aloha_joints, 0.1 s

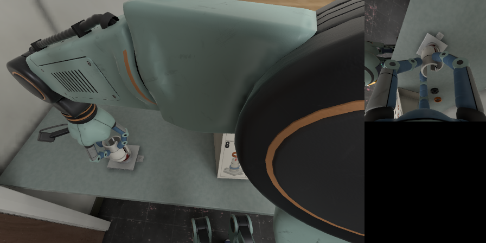R joints -55 15 90 -11 68 69, 296 391 952, 1 0 -100, 99 -17 1, 32, tips 0 -15 142, 26 9 146, -27 10 146. Torso joints 124. Base. Camera 62 205 1365, 60 -4 -80, -7 -100 0
[-0.962, 0.262, 1.577, -0.194, 1.181, 1.196, 0.22, 0.000, -0.015, 0.142, 0.026, 0.009, 0.146, -0.027, 0.010, 0.146, 0.124, 0.000, 0.000, 0.000]

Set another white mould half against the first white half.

[-0.958, 0.264, 1.575, -0.194, 1.179, 1.192, 0.12, 0.000, -0.015, 0.142, 0.011, 0.007, 0.141, -0.012, 0.007, 0.141, 0.124, 0.000, 0.000, 0.000]
